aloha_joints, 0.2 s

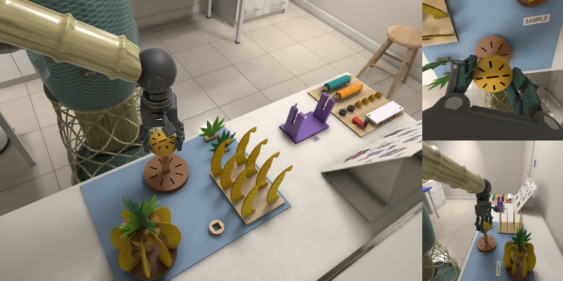R joints 132 10 60 112 129 61 94, 552 142 166, -4 0 -100, -25 -97 1, 70. Torso joints 532. Camera 1047 52 760, -59 27 -76, 36 93 5
[2.310, 0.168, 1.056, 1.952, 2.256, 1.057, 1.642, 0.62, 0.532]

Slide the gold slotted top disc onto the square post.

[2.310, 0.168, 1.056, 1.952, 2.256, 1.056, 1.642, 0.77, 0.532]
